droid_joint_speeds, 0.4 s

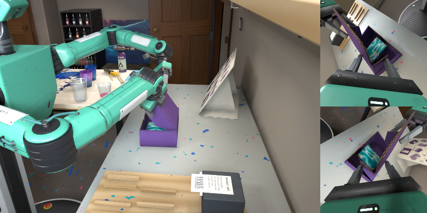R joints 89 27 -83 93 -72 59 -89, 604 55 166, -1 66 -75, 48 66 58, 68. L joints 109 58 -110 98 136 -61 57, 598 233 167, 1 -67 -74, -50 64 -58, 68. Torso joints 575. Base. Camera 749 -879 598, -12 90 -41, 99 13 -2

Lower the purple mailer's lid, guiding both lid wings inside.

[-0.07, 0.04, -0.06, 0.09, -0.09, -0.10, 0.03, 0.41, -0.09, 0.05, -0.01, 0.09, -0.06, 0.10, -0.02, 0.38, 0.000, 0.000, 0.000, 0.000]
